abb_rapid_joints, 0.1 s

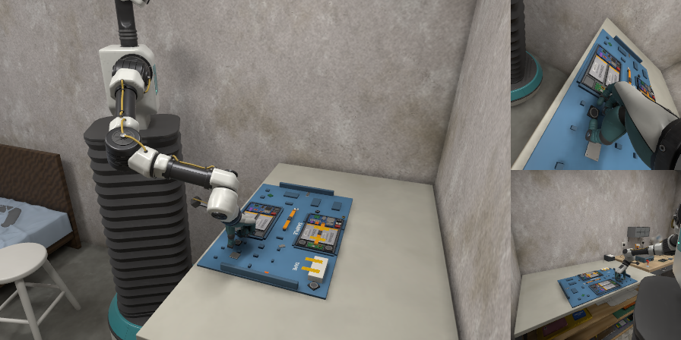R joints -9 63 77 104 -64 -81, 322 -520 15, 0 0 -100, 58 82 0, 18, tips 17 24 107, 17 70 108, 7 44 75, -10 40 66, -21 39 60. Torso joints 458. Base. Camera 225 -1459 682, 15 90 -40, 99 -16 0
MoveAbsJ [-8.9,63.1,76.7,103.6,-64.5,-80.8], vmax, fine, tool0;
g_MoveTo 18.0;
Set_thumb [16.6,24.0,106.9];
Set_index [16.8,70.3,107.8];
Set_middle [6.6,43.6,74.5];
Set_ring [-9.8,40.2,66.1];
Set_little [-21.5,38.9,59.7];
Set_torso [457.8];
Set_base [0.0,0.0,0.0];

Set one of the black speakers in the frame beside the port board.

MoveAbsJ [-7.6,61.3,75.6,101.5,-65.2,-81.0], vmax, fine, tool0;
g_MoveTo 18.1;
Set_thumb [16.7,23.9,106.9];
Set_index [16.6,70.1,107.7];
Set_middle [6.6,43.7,74.6];
Set_ring [-9.8,40.2,66.2];
Set_little [-21.3,38.9,59.8];
Set_base [0.0,-0.1,0.0];
